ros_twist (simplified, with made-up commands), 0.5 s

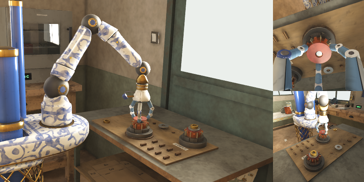R 450 -141 103, 0 -1 -100, 73 69 0, 67, tips 0 -41 147, 37 21 147, -35 20 146. Base. Camera -486 -1284 583, 60 76 -23, 79 -61 5

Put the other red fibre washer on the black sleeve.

twist: {linear: {x: 0.001, y: 0.001, z: -0.016}, angular: {x: 0.00, y: 0.00, z: 0.00}}
gripper: {position: 0.068}
thumb: {thumb_x: 0.000, thumb_y: -0.011, thumb_z: 0.002}
index: {index_x: 0.011, index_y: 0.009, index_z: 0.002}
middle: {middle_x: -0.010, middle_y: 0.006, middle_z: 0.001}
cmd_vel: {linear: {x: 0.000, y: 0.000}, angular: {z: 0.000}}
